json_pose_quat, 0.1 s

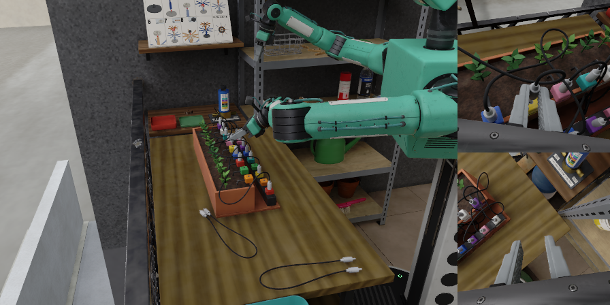R 589 -524 1204, 29 -11 -95, -21 -98 5, 30. L 661 -151 985, 78 -17 -60, -21 -98 0, 12. Base. Camera 535 1141 1569, 10 -89 -45, -99 -10 -2
{"right": {"position": [0.589, -0.524, 1.204], "rotation": [0.039, 0.983, -0.099, 0.151], "gripper": 0.030}, "left": {"position": [0.661, -0.151, 0.985], "rotation": [0.047, 0.889, -0.093, 0.446], "gripper": 0.012}, "base": [0.000, 0.000, 0.000]}

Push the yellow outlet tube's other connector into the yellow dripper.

{"left": {"position": [0.660, -0.152, 0.975], "gripper": 0.000}}
